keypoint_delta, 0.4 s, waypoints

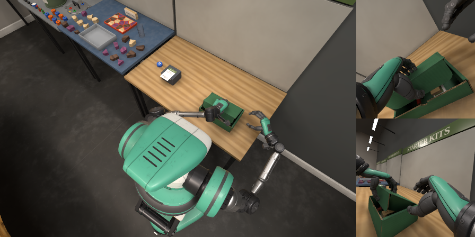R 392 969 520, -60 50 63, 15 -70 70, 52, tips 15 13 125, 21 80 125, 4 80 125, -13 81 121, -27 83 109. L 247 1001 607, 18 95 26, -60 32 -74, 63, tips 15 -7 124, 21 -84 125, 4 -84 125, -12 -80 121, -27 -81 109. Base. Camera 1124, -3 88 48, 100 4 0

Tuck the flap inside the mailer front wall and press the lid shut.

R502486501512520480502519494t500500500i500500500m500500500r501501500l500500500 L497510494514494521495498497t501494500i500503500m500504499r500500501 B500500500
